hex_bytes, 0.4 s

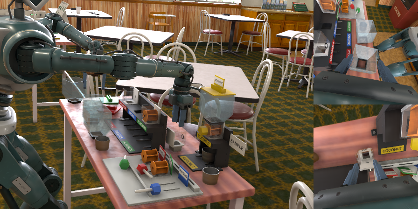R 130 542 1445, -1 100 0, 45 0 -89, 42. L -247 499 1703, 9 70 -71, -99 0 -12, 73. Base. Camera 667, 3 31 95, 100 -8 0

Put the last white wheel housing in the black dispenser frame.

80F8038827E47FD805452800800800800800800574800800800
